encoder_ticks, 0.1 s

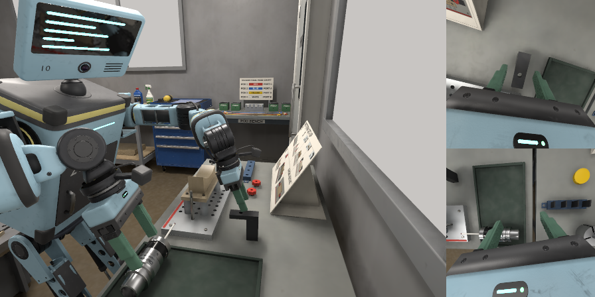R joints 120 71 -89 121 -98 79 40, 479 -329 191, 38 6 -92, 18 -98 1, 78. L joints 113 1 -94 62 -105 79 67, 630 -21 122, 34 2 -94, 7 -100 1, 54. Torso joints 451. Base. Camera 714 -667 508, -21 93 -32, 98 21 -2
3415,2859,1033,3428,936,2948,2507,78,3329,2059,981,2749,854,2945,2811,54,451,0,0,2048

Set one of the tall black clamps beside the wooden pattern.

3415,2859,1032,3427,936,2948,2507,78,3322,2055,979,2735,852,2936,2798,54,451,0,0,2048
